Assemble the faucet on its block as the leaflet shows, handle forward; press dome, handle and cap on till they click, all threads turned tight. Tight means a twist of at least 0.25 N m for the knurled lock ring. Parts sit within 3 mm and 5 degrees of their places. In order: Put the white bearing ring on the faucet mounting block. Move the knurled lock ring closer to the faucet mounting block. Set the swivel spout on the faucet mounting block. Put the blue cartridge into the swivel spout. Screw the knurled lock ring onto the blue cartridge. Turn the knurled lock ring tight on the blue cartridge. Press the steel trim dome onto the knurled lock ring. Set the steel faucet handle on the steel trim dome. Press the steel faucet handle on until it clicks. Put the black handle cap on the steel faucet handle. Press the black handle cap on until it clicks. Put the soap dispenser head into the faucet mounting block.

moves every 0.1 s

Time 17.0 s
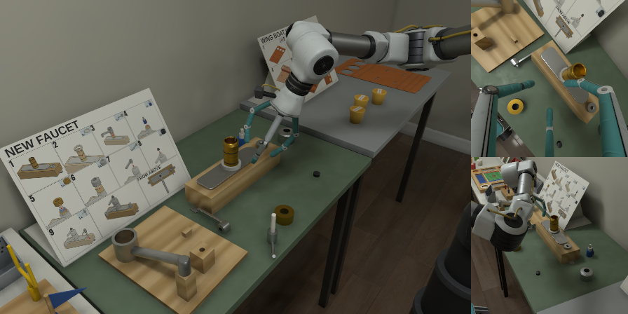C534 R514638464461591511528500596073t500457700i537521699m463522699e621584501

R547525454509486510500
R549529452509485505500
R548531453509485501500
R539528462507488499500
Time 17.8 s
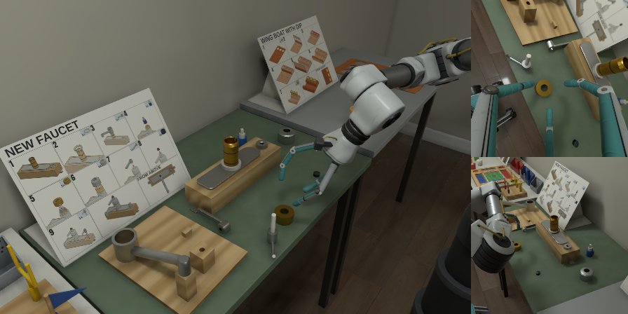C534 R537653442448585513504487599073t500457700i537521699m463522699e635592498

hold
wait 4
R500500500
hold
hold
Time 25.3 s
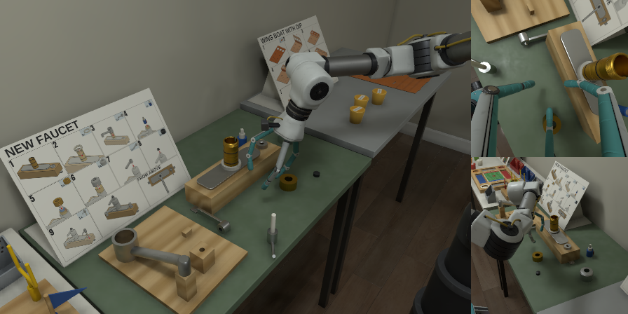C534 R517658462463593503503498600072t500457700i537521700m463522699e624589499

R466486469501502520500
R478491479
R489494489500501507500
R496497495
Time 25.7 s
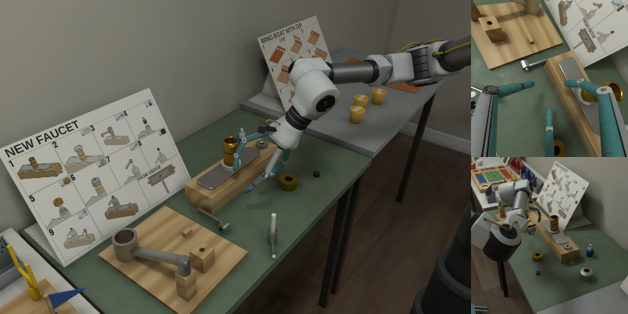C534 R508654455448585504505498600073t500457700i537521700m463522699e623593496

hold
hold
hold
hold
B500501500
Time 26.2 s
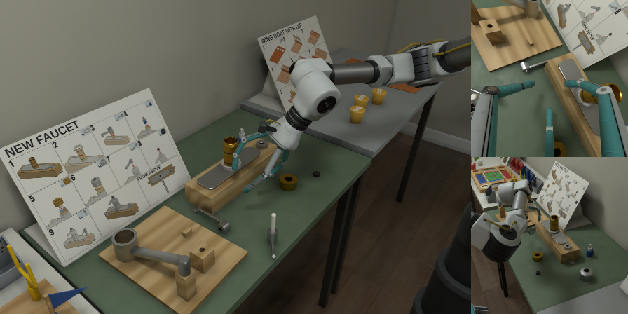C534 R507654454447585504506499600073t500457700i537521700m463522699e623593496

B503508500
B507521500
B512536500
B516548500
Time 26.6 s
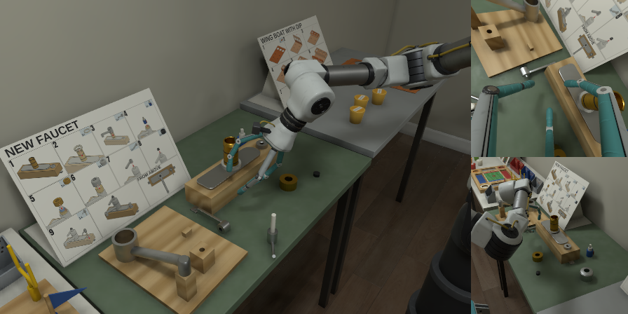C534 R504654453446584504506499600073t500457700i537521700m463522699e615593491

B519554500
B518553500
B516547500
B513537500
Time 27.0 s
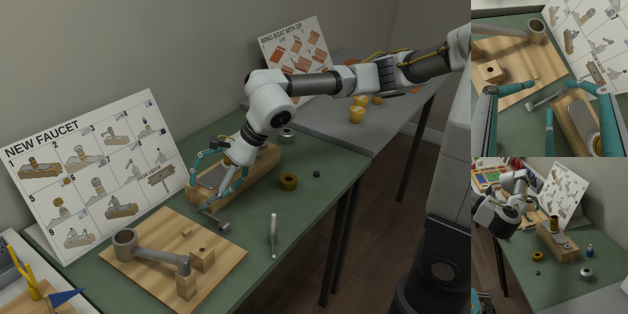C534 R481654438447585504506498600073t500457700i537521700m463522699e594593479

B509523500
hold
hold
hold
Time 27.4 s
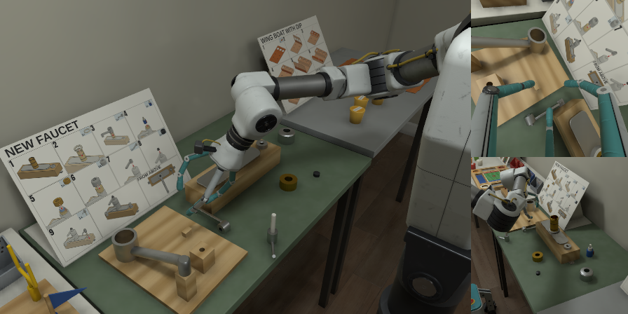C534 R474654434447585505506498600073t500457700i537521700m463522699e592593477

hold
hold
hold
hold
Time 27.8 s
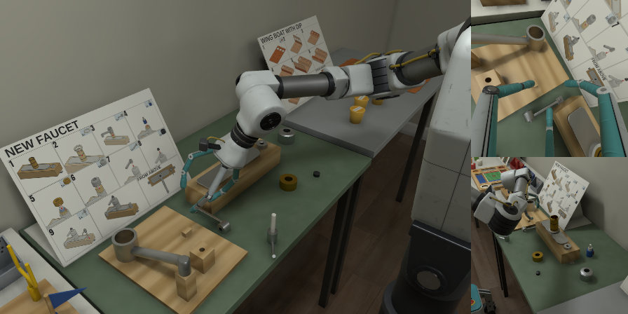C534 R475654435447585504506499600073t500457700i537521700m463522699e591593476

hold
hold
hold
R498498497500500501500 B500500500
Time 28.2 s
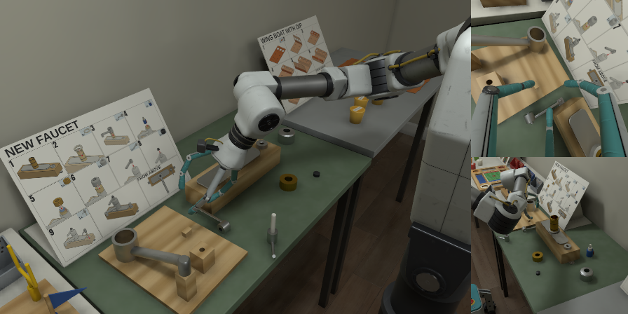C534 R475654434447585504506499600073t500457700i537521700m463522699e590593476

R487495487500500506500
R474492476501501510500
R463489467501501510500
R456486463500502507500
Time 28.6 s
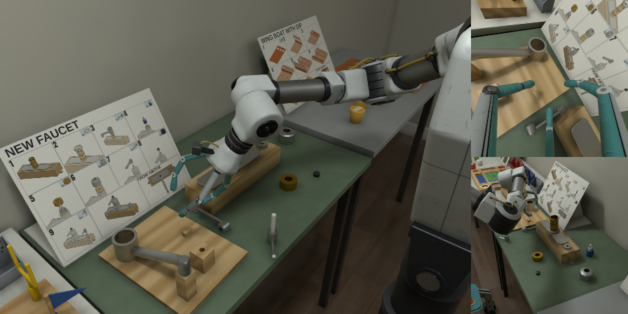C534 R468652429441580505506499600073t500457700i537521700m463522699e586596473

R454485462
R453485462499502502500
R453486462499502501500
R455487463499502501500
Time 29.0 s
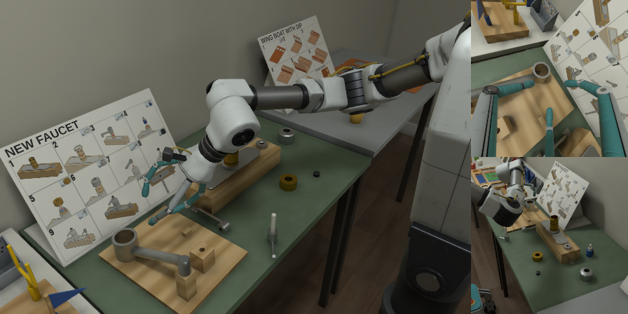C534 R453648417438579505508500600073t500457700i537521700m463522699e571598465

R463491470
R474495478499501500500
R486498487
hold
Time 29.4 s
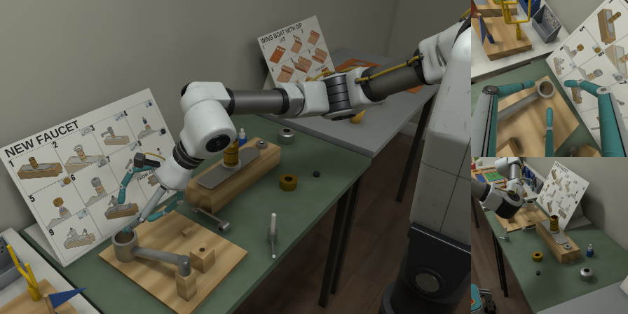C534 R443646409438579505510501600073t500457700i537521700m463522699e560597458

R498499497
hold
hold
R495501500500500493500
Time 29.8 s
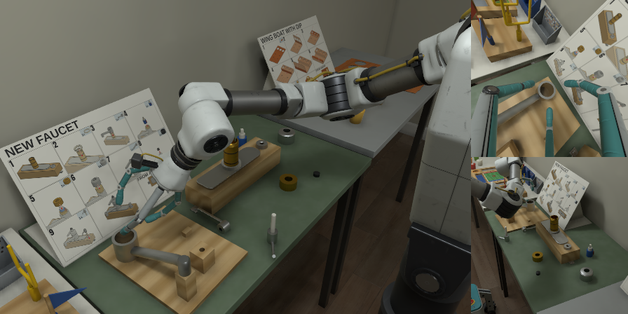C534 R443646409439579505510502600073t500457700i537521700m463522699e560597458

R490502500499500486500
R485505501498500480500
R484509500498500478500
R485512500498500477500
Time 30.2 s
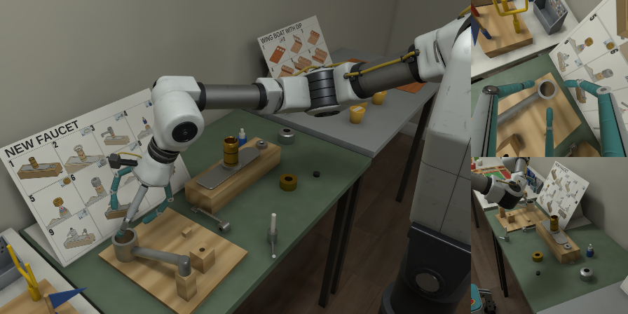C534 R440649410456590504510501599073t500457700i537521700m463522699e550592454

R486514500498500477500
R487515500498501476500
R487516500498501476500
R488516500498501477500
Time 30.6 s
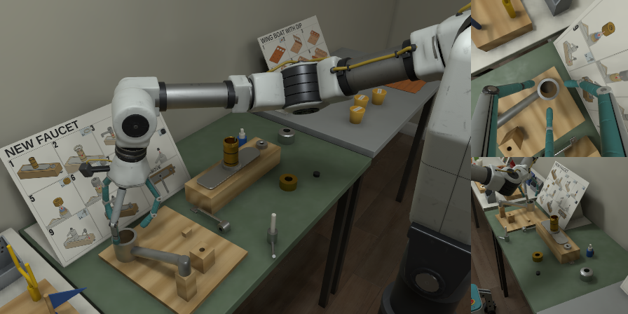C534 R437655410481598502511500599073t500457700i537521700m463522699e536585443

R490517499498500478500
R494521499498500483500
R498525499499500489500
R501523499
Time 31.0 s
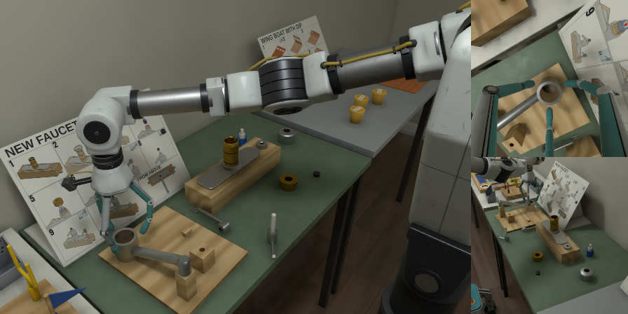C534 R436662410499600500511500599073t500457700i537521700m463522699e525577428

R501517499
hold
R501504499
hold
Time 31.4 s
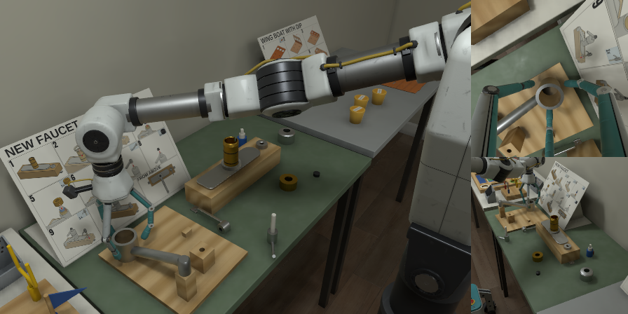C534 R436666410500600500511500599073t500457700i537521700m463522699e523577425

hold
hold
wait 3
R502499500
hold
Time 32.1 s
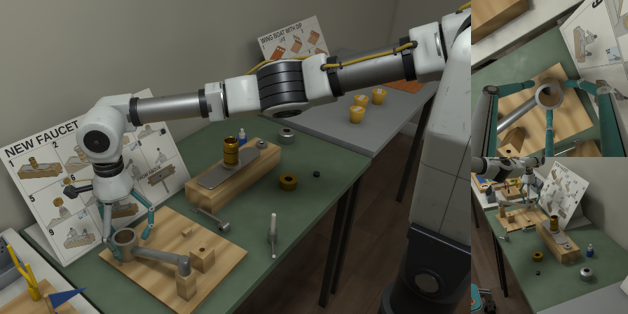C534 R436666410500600500511500599073t500457700i537521700m463522699e524578425

hold
hold
hold
Rt500503500i497498500m502498500
R501500499t500509500i492495500m507496500
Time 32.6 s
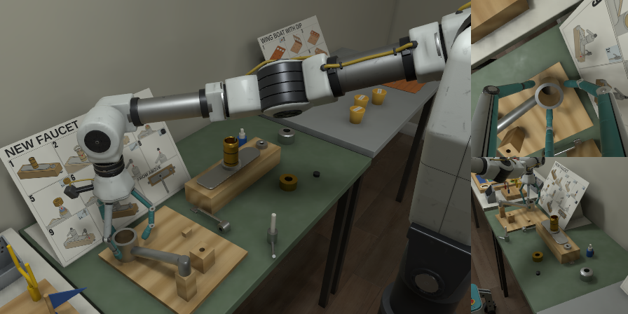C534 R436666410500600500511500599069t500459700i535520700m464521699e524578425

Rt500512500i490494500m510494500
R502501499t500511498i486492497m514492498
Rt500525493i469482489m531482490
Rt500536487i456475480m543475481
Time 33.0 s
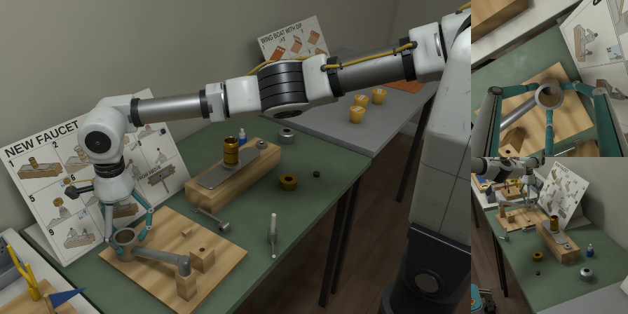C534 R436666410500600500511500599050t500469699i527516699m473516699e524578426

Rt500533489i459476483m540477483
Rt500530490i462476484m539477484
Rt500529491i463476484m538477484
Rt500528492i463476485m537477485
R501497499t500529491
R501485499
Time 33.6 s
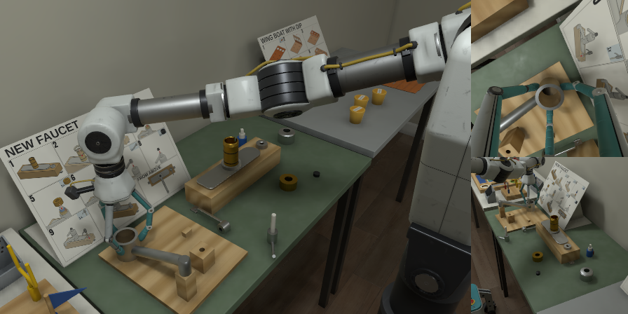C534 R436666410500600500511500599049t500469698i527516699m473517699e524578426

R502472501
R511461511
R522458524499500499500e518500540
R534460537499501498500e527505549
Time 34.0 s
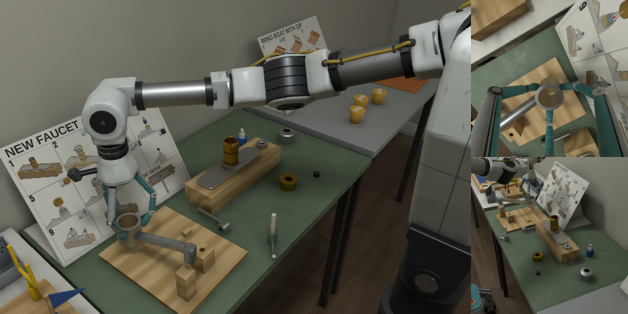C534 R440656414499600500511500599049t500469698i526516699m472516699e527578433

R540464545m539477484
R544468549499501498500
R545470550499501498500
R545471550498501498500
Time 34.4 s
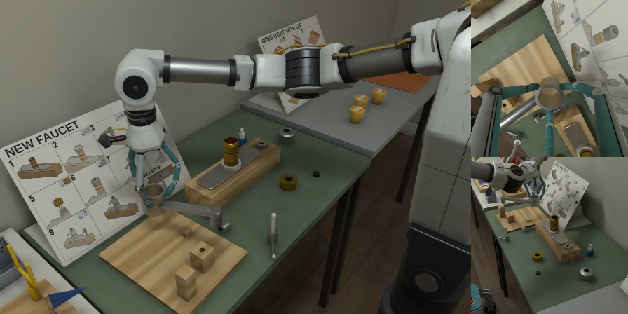C534 R453646430499600500512500599049t500469698i526516699m473517699e538580451

R545472550498501497500
R545473550e538496539
R545473550499501497500
R545474549
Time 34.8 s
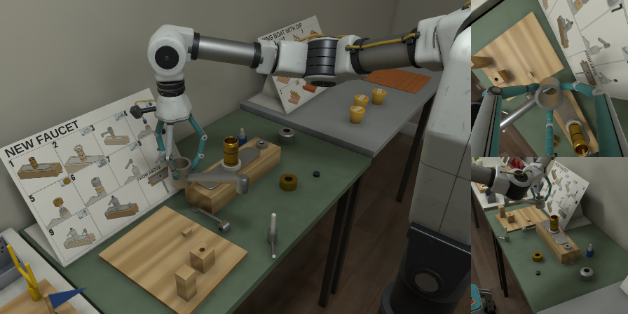C534 R467638446501600499513501599049t500469698i526516699m473517699e551579465

R545474550499501498500e541484536
R545475550499501498500e541480535
R545475551499501498500e542478533
R545477551498501497500m538476483e542474531
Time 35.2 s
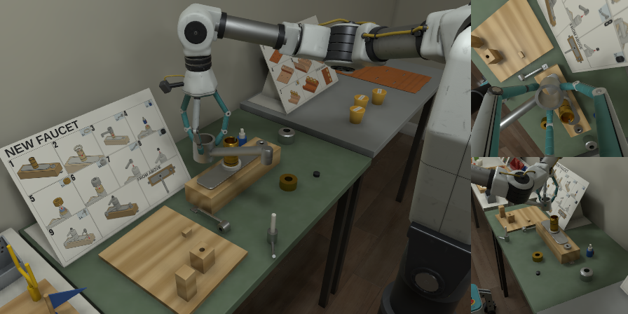C534 R481631463502600498514502599049t500469698i526516699m473517699e565574476

R544477550e542476527
R541480546e539479522
R537484540499501498500
R526491528
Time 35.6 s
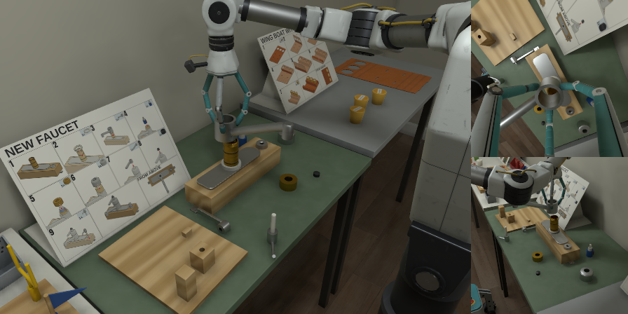C534 R492626477503600497515503599049t500469698i526516699m473516699e578567485

R516498516
hold
R503501501
R501499499499500498500i463476485m539475483
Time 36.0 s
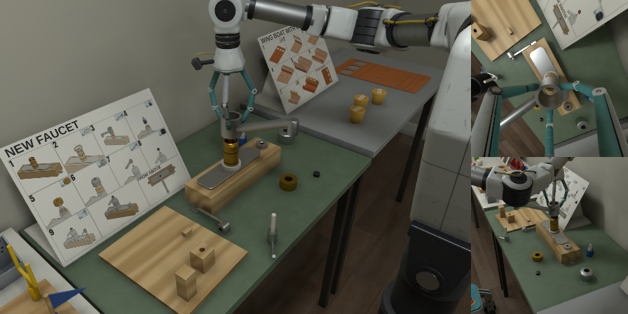C534 R496626481503600497516503599049t500469698i526516699m473516699e582567486

hold
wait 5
R500498498
Rt500530491i462475484m540475482
hold
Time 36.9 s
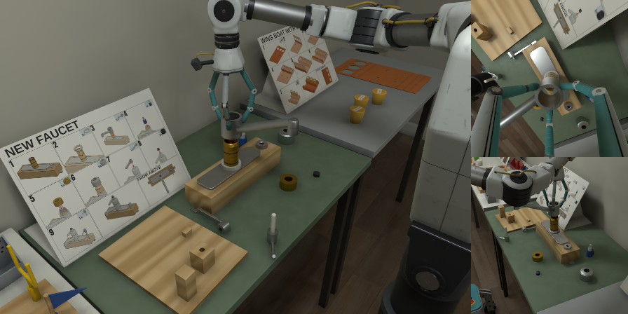C534 R496626481504600496516503599049t500469698i526516698m473516699e582567486

hold
R499504498500500499500
R498510498501500499500
R498513498
R499512498
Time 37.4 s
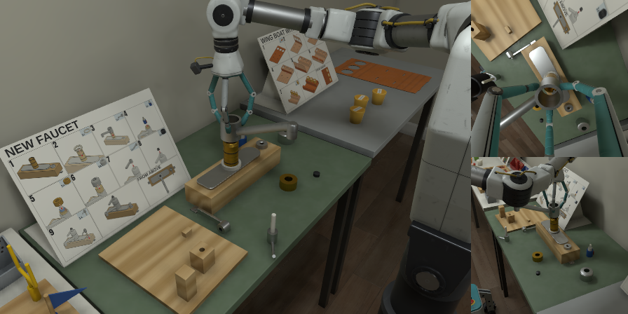C534 R496629481504600497516502599049t500469698i526516698m473516699e581568485

R500509498
R500507498
R500505498
R500504498
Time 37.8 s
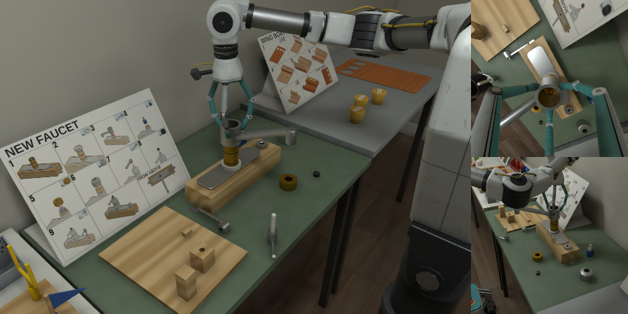C534 R496632481504600498516502599049t500469698i526516698m473516699e581569485

hold
hold
hold
hold
R500506498
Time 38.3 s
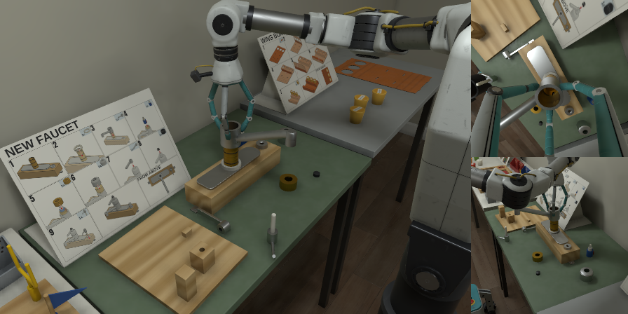C534 R496633481504600498516502599049t500469698i526516698m473516699e581569485

R500515498
R500522498
R500524499i463476485m540474481
R500524499500500500500
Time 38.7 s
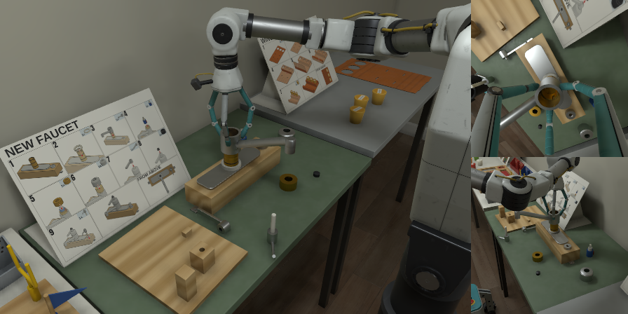C534 R496640481505600498516502599049t500469698i526516698m473516699e582572484

R500524498
R500522498
R500519498
R500513498
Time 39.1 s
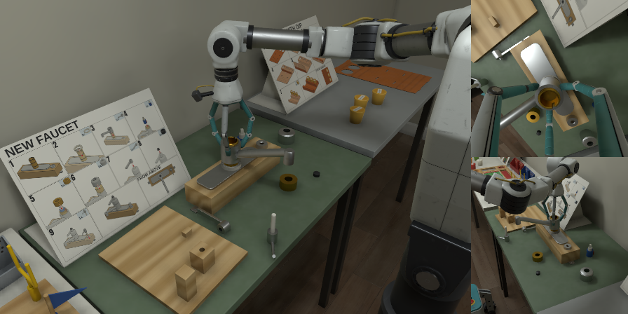C534 R496646481504600498516501599049t500469698i526516698m472516699e582575483

R500508498
hold
Ri463474485
hold
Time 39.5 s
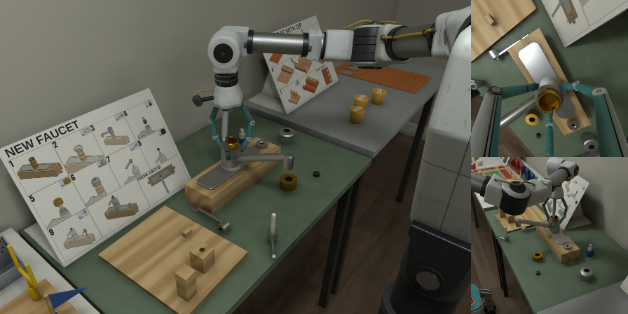C534 R496650481504600498516501599049t500469698i526516698m472516699e582576483

R500498498
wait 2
R500498498500500500500t500515497i481487495m522486493
Rt500499500i500500501m500500501
Ri501500500m499500500
R500498498t500499500i501500500m499501500
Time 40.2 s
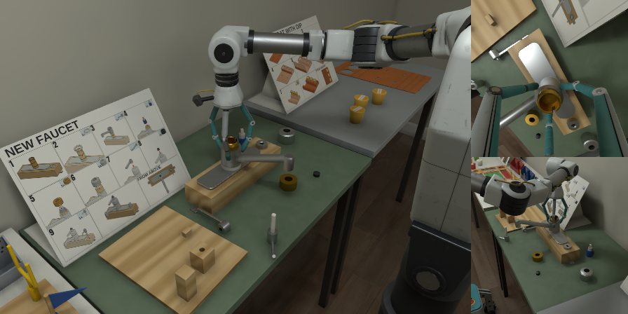C534 R496650481503600498516501599054t500467699i528517699m470517700e582576483

Rt500499499i501500499m500500499
Rt500497500i502501500m499500500
Rt500493500i507504500m495503499
Rt500494501m494504500
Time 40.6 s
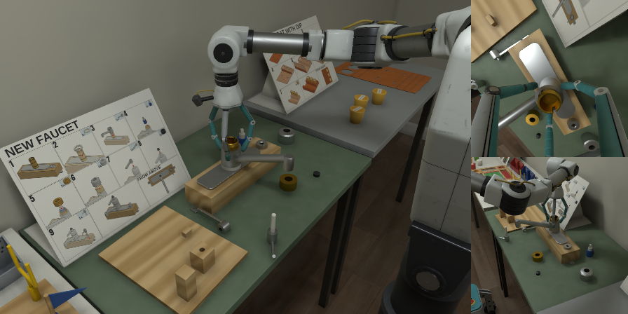C534 R496650481504600498516502599058t500465698i529518699m468518700e582576483

Rt500496501m496502500
R501488499t500497501i503501501m498501501
R501466499m499500500
R501450501503499502500
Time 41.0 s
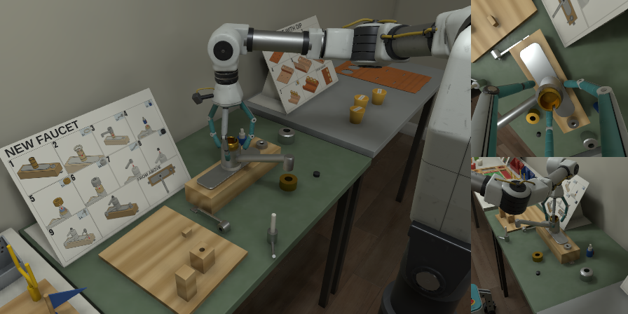C534 R496647481504600498516501599072t500458700i537521700m463521700e582574483

R504448506508496506500t500499500
R508459513513493509500
R512473521516491511500
R514484527518490512500
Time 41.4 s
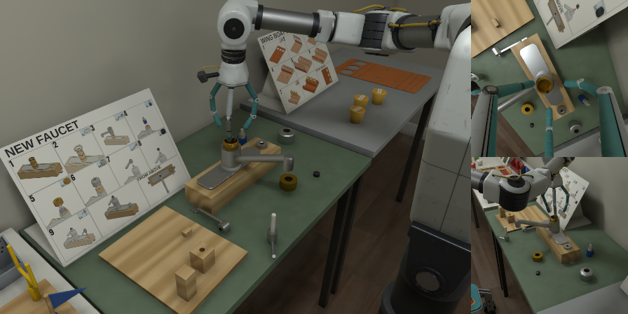C534 R496634484497600507511494599072t500457699i537521700m463521699e589568487

R514493531519490513500
R515499532520490512500
R515503533521490512500
R515505533522490511500
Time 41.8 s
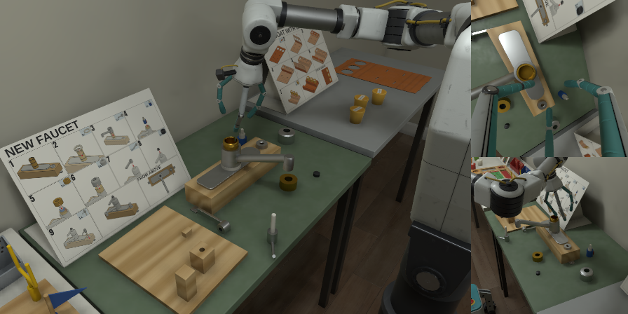C534 R500632497480594528502471596072t500457699i537521700m463521699e603566490

R514508532522490511500
R515511535521490509500
R515514540519488506500
R517521547516487502500
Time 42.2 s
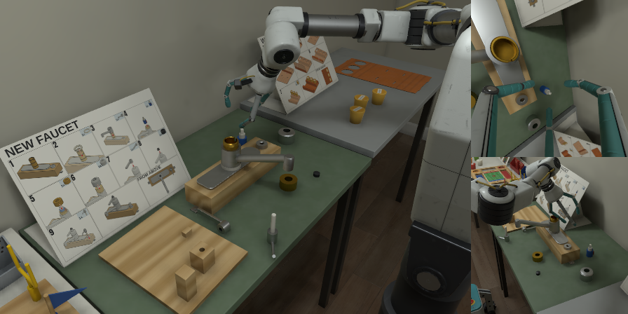C534 R504634510467583545496450587072t500457699i537521700m463521699e616566490

R517528552512486497500
R516533548509487494500
R512530535506489494500
R507523520504493496500
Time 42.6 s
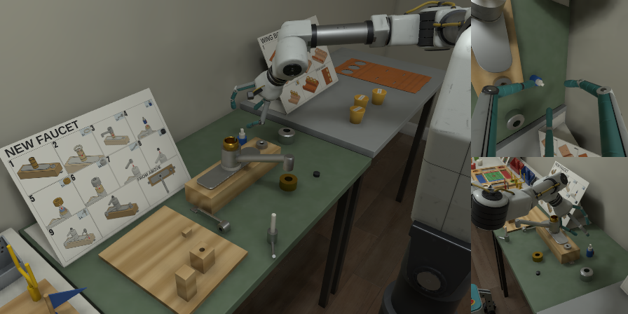C534 R508644526463579549482442579072t500457699i537521700m463521699e622566489

R504513508
hold
R500501499
hold
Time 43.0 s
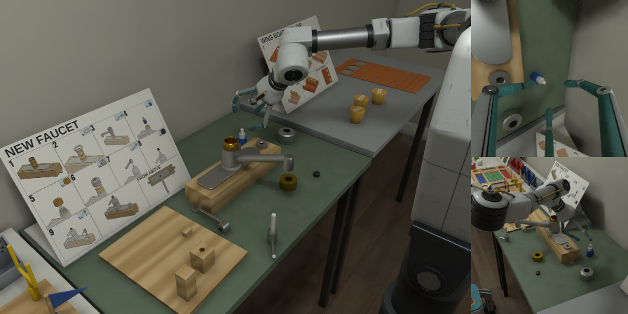C534 R509647528463578550478441577072t500457699i537521700m463521699e622567488

hold
R497498503494500495500t500502500i498499500m502499500
R494499507488500491500t500508500i493496500m507497500
R491501511483500488500t500512500i489494500m511494500
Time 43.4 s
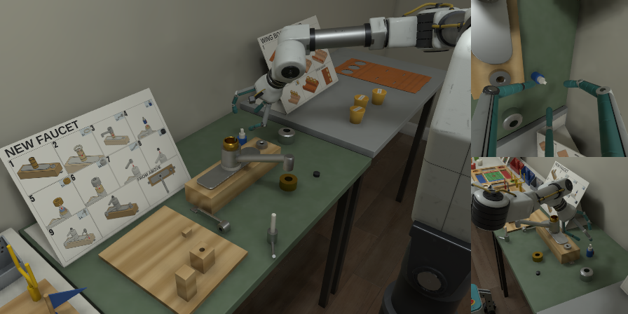C534 R509648529466582546476445580066t500460700i534520700m465520699e620567489

R489505511481500487500t500512500i489494500m510494500
R490508511480500486500t500501500i498499500m501499500
R490510510480500486500t500511497i486491496m514492496
R491512510480500486500t500503500i497498500m502499500
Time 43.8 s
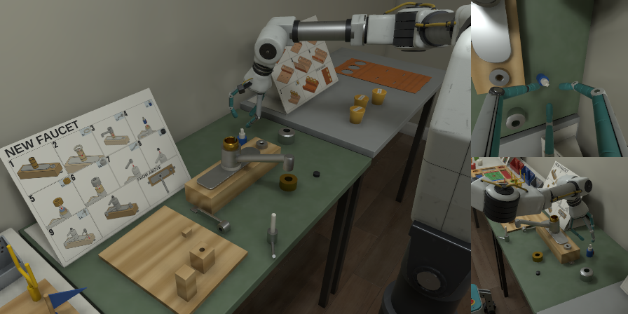C534 R506651532480594527469467589043t500471699i523514699m476514699e606567489

R491513509481500486500t500503501i498499501m503499501
R492514508481500486500t500509498i489493497m511494497
R493516506482500487500t500524492i471483488m530483488
R496523503487500490500t500498501i504502501m497502501
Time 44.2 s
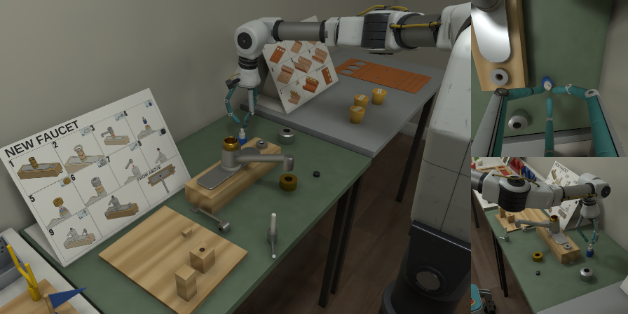C534 R505657534495600506466492594005t500488695i506503694m493504694e586568486

R499530500
R502528498t500486504
R502520498
R501510499
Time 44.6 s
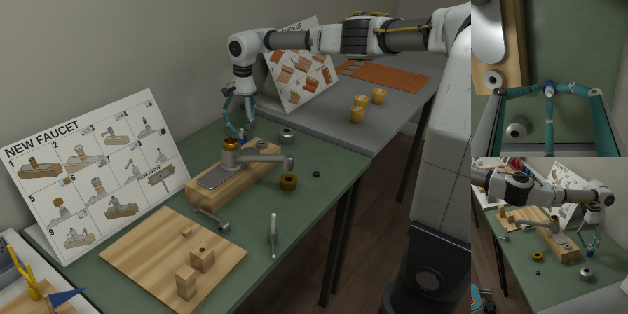C534 R505666534500600500466500594036t500475699i521512700m479512699e575571482

hold
R501500498500500500500
R501499498
hold
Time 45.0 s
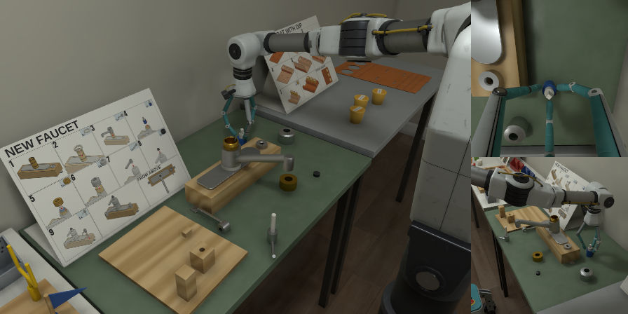C534 R504667534500600500466500594036t500475699i521512700m479513699e574571482

hold
hold
Rt500502500i497499500m502499500
R501499498t500508500i492496500m507496500
Rt500511500i490495500m510494500
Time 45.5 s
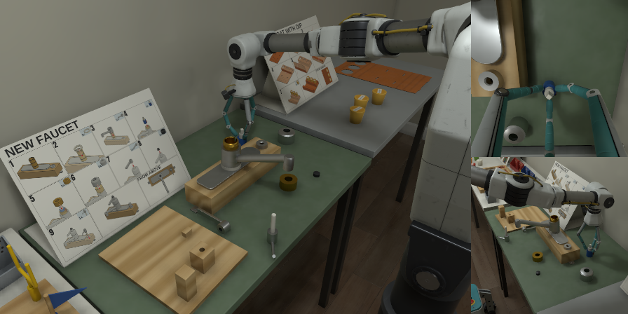C534 R504667534500600500466500594025t500481699i516509700m483510699e574571482

R500500497t500502500i496498499m503498500
Rt500506498i491495497m508495497
Rt500509497i488492495m511494496
hold
R501498498
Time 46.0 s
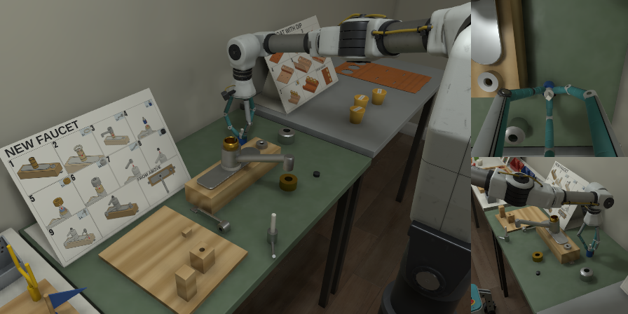C534 R504667534500600500466500594016t500484699i511507699m488507699e574571482

hold
Rm510494496
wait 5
R501483497500501500500
R500468493500503500500
R498454481500510500500
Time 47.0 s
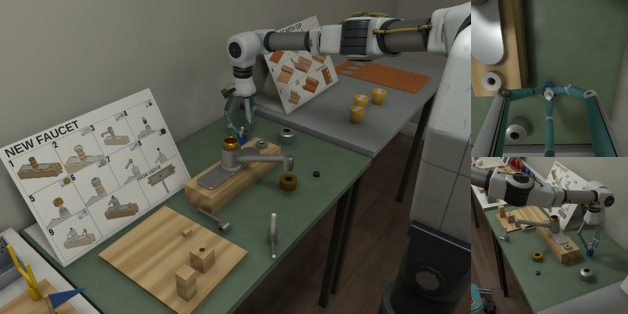C534 R504664534500600500467500594016t500484699i512507699m488507698e576570483

R496448466500517500500
R494447454500522500500
R493448447500525500500t500509497i488493495
R492449444500526500500t500510497i486492495m512493496
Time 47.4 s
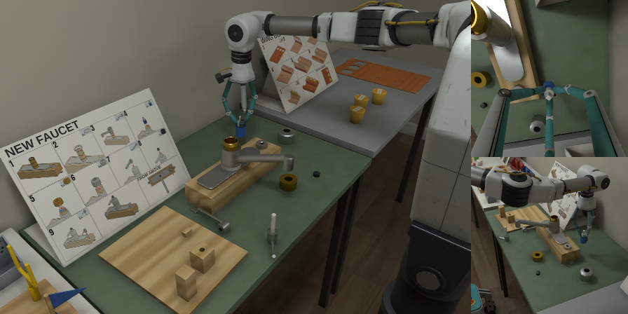C534 R503648522500600501487499599016t500484699i511507699m488507698e585565487

R492450443499526500500t500511496i485491494m514491495
R491452442499526500500t500512496i484491494m515491494
R491453441499526500500i485491494e500494502
R490455440499527499500
